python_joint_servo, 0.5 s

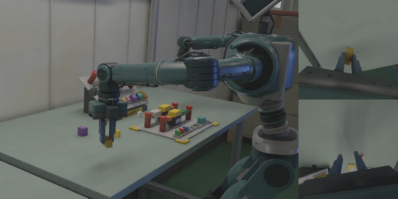R joints 110 73 -112 114 -86 86 -55, 398 -347 127, 0 -1 -100, -100 -7 0, 36. L joints 99 75 -107 94 -88 81 -24, 437 446 81, 0 0 -100, -68 -74 0, 19. Torso joints 369. Base. Camera -12 1431 480, 30 -92 -24, -94 -32 7
right.servo_j([1.927, 1.275, -1.949, 1.982, -1.495, 1.501, -0.953])
right.gripper.move(0.036)
left.servo_j([1.732, 1.305, -1.876, 1.642, -1.539, 1.416, -0.417])
left.gripper.move(0.019)
torso.move(0.369)
base.move(0.000, 0.000, 0.000)

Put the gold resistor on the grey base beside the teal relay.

left.servo_j([1.721, 1.238, -1.865, 2.003, -1.583, 1.418, -0.522])
left.gripper.move(0.000)
